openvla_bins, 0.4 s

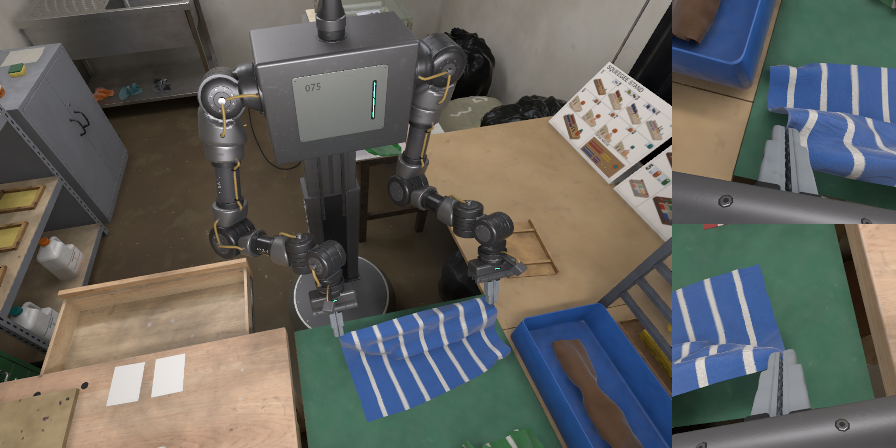R 6 273 921, 14 91 38, -97 20 -12, 2. L 422 202 977, 14 91 38, -97 20 -11, 2. Base. Camera 1864, -4 -63 -77

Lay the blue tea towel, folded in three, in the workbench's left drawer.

121 121 176 136 126 129 0 122 123 169 144 125 130 0 128 128 128
